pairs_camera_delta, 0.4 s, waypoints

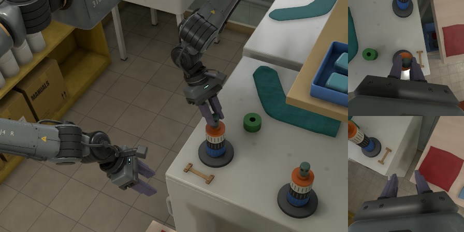R -65 175 1169, 60 49 63, 9 74 -66, 46. L 117 5 1274, 39 83 40, -76 54 -37, 24. Base. Camera 1991, -9 -66 -75

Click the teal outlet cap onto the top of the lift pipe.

R: position x=+0 y=+0 z=+0 | L: position x=+0 y=+6 z=+9 rotation rx=+0.2 ry=-0.1 rz=+0.1 grip=-9 | base forward=+0 left=+0 turn_left=+0.0
